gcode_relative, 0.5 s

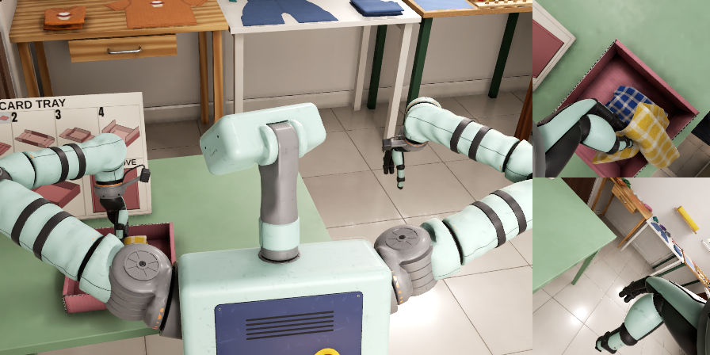R 487 -344 157, -17 0 -99, 99 1 -17, 67, tips 13 -1 105, 18 79 106, 3 80 105. L 389 281 90, -84 -1 -55, -55 0 84, 0, tips 10 -31 105, 19 -39 105, 5 -42 106. Base. Camera -636 157 972, 81 -14 -57, -16 -99 3

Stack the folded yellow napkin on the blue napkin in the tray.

T1 G91 G1 X0.0 Y0.0 Z0.0 A0.0 B0.0 C0.0 S67.4
T2 G91 G1 X24.9 Y-0.4 Z-14.8 A0.0 B0.3 C0.1 S0.0
